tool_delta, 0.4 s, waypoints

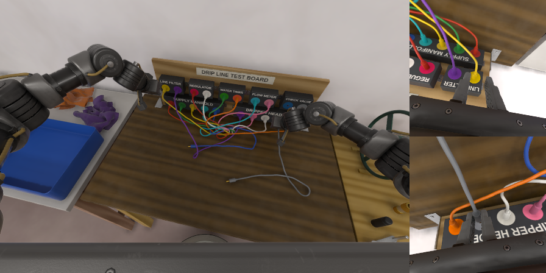R 349 644 522, 12 83 54, -98 0 21, 13. L -212 504 597, 12 80 58, -98 0 21, 28. Base. Head 0 54. Camera 723, 0 81 58, 100 0 0

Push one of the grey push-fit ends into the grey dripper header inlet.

R499500511500499500487 L500500500
